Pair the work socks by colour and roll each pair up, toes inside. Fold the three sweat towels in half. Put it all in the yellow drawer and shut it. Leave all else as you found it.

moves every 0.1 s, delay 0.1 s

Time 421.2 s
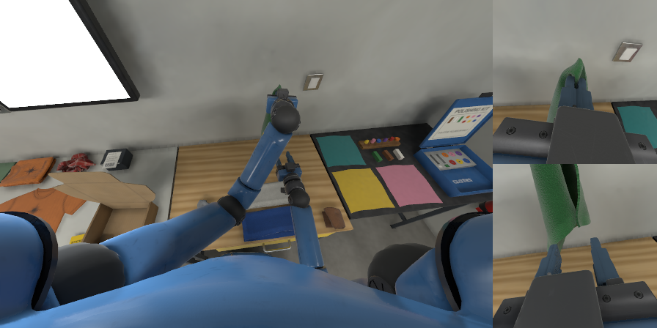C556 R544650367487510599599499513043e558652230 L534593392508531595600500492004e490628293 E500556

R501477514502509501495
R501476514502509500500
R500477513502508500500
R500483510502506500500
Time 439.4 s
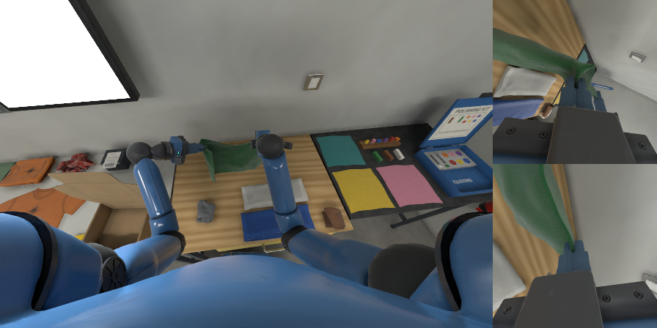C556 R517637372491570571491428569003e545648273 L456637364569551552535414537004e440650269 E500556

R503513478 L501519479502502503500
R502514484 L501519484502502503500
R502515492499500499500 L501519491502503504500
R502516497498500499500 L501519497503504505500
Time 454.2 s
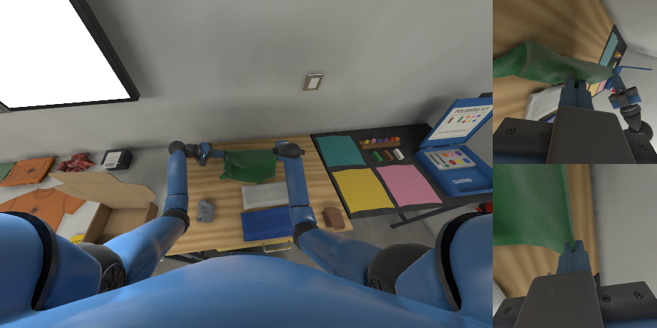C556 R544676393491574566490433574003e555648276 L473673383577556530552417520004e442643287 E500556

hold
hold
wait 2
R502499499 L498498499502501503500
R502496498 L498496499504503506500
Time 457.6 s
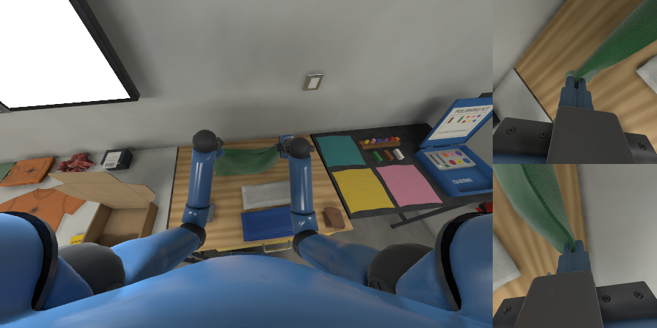C556 R543650378492573568490432572003e554649271 L470649368497586551563542435004e457647277 E500556

R500494494 L498495494503509514500
R500495494 L497494494502509514500
R500495494 L498495494502509514500
R500495494 L498495493502509514500
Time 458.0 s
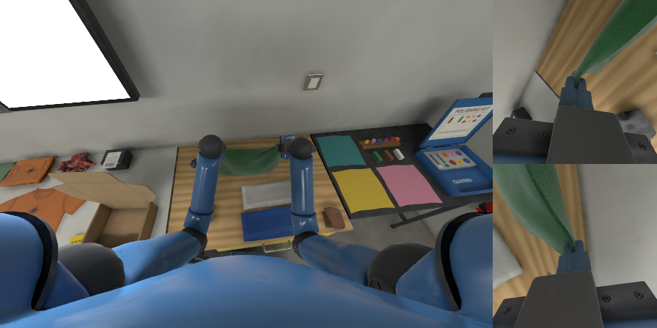C556 R543647375492573568490432573003e554650270 L469646366486582556543556429004e458648274 E500556

R501496494 L497495493502509514500
R501496495 L497496494502509514500
R500496496 L498497496502507511500
R500497497 L499498497501505507500
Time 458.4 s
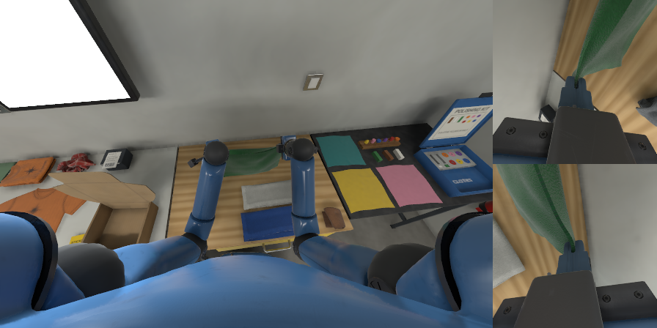C556 R543645373492573568490432573003e554650269 L467644363477576561519565426004e458650269 E500556

hold
hold
L499500500500500501500
hold
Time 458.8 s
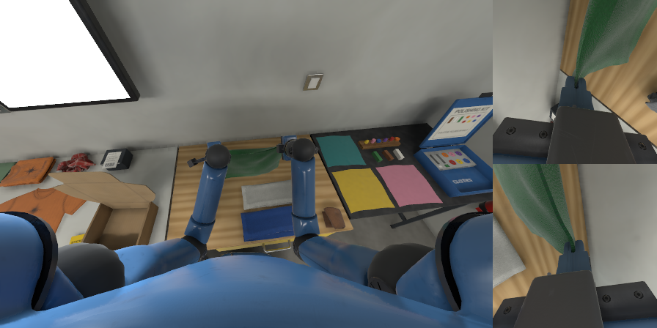C556 R543645372492573568490432573003e554650269 L467644362475574563512566426004e458650268 E500556

hold
hold
hold
hold
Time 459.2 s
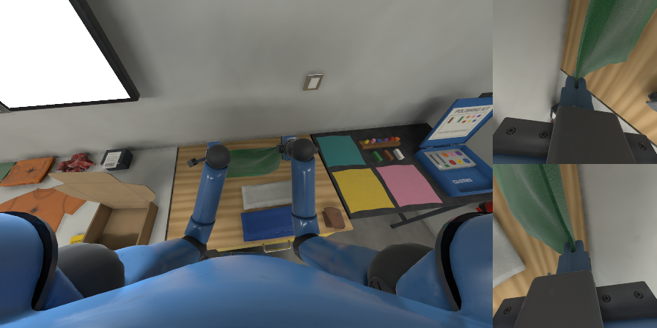C556 R543645372492573568490432573003e554650269 L467644362475574563512566426004e458650268 E500556

hold
hold
hold
hold
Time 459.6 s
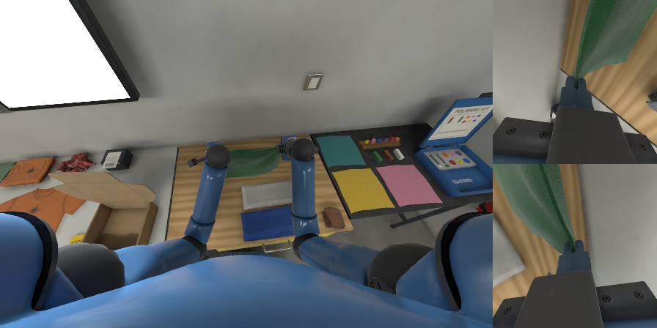C556 R543645372492573568490432573003e554650269 L467644362475574563512566426004e458650268 E500556

hold
hold
hold
hold
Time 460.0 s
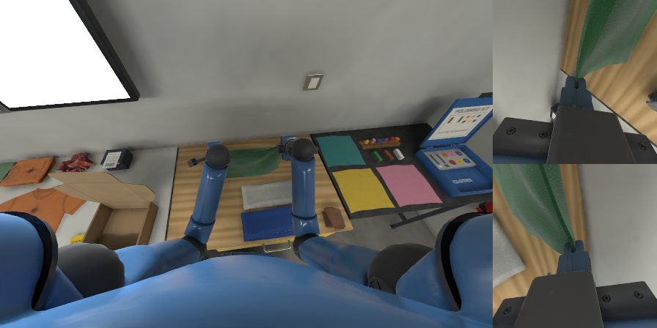C556 R543645372492573568490432573003e554650269 L467644362475574563512566426004e458650268 E500556

hold
hold
hold
hold
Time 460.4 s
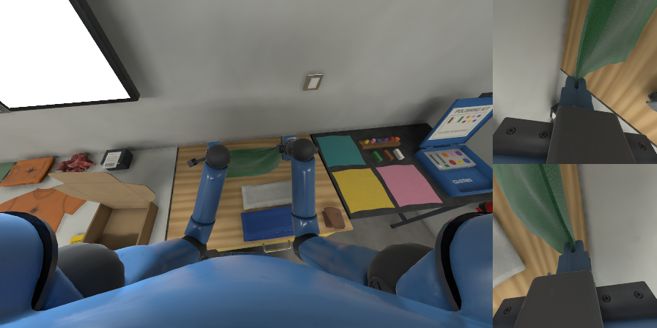C556 R543645372492573568490432573003e554650269 L467644362475574563512566426004e458650268 E500556

hold
hold
hold
hold
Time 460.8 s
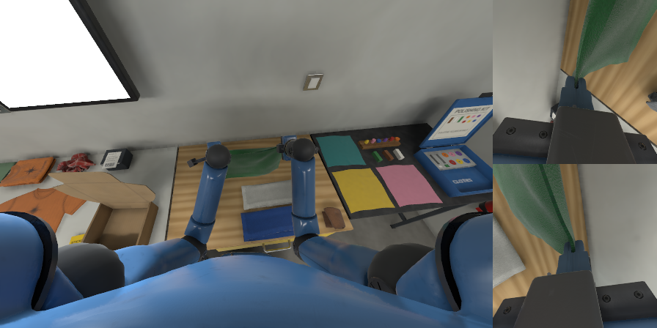C556 R543645372492573568490432573003e554650269 L467644362475574563512566426004e458650268 E500556

R499498507 L499498507
R498497516 L498496517
R496496526 L497495526
R495496533 L496495532
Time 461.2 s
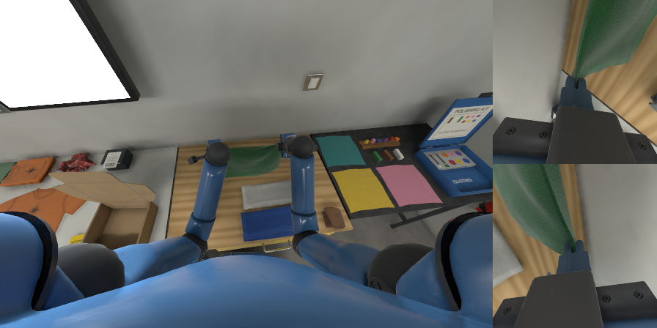C556 R543644376492573568490432573003e554649273 L467643366475574563512567426004e459649271 E500556

R495497535 L496496535
R496497534 L497497534
R496497532 L496497531
R496498530 L496497530
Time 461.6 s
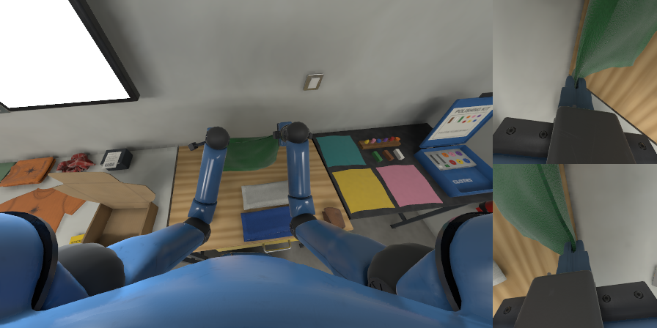C556 R540643392492573567490432573003e552642287 L465642382475574562512566426004e461644285 E500556

R496498529 L496498529
R496499529 L496499529
R495501530 L496501530
R495502531 L496502531
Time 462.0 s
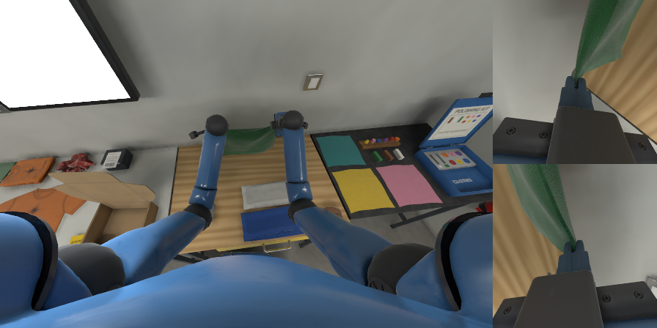C556 R539643406492573567490432573003e551636298 L463641396475574562512566426004e461638294 E500556

R496503532 L496504532
R496505531 L496505531
R497507526 L496506526
R497508519 L497508519
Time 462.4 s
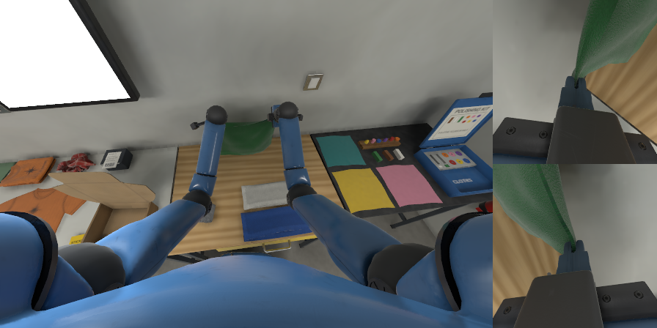C556 R537644419492573567490432573003e550630305 L462643409475574562512566426004e461633301 E500556

R498508510 L499509510
R500510502 L500510502
R501512497 L500512497
R501515494 L501515494
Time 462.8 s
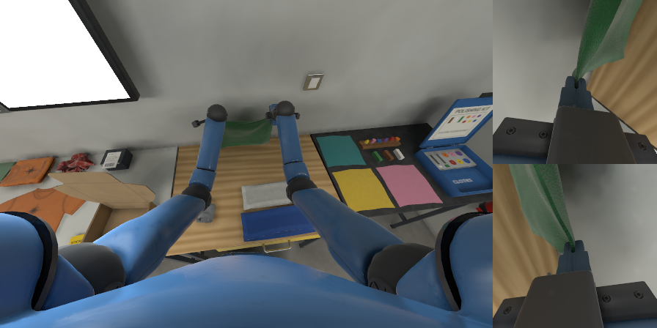C556 R536650424492573568490432573003e550628307 L461648414475574562512566426004e461632303 E500556

R501516492 L501516492
R501516491 L501516491
R501514488 L501514488
R502513484 L502513484
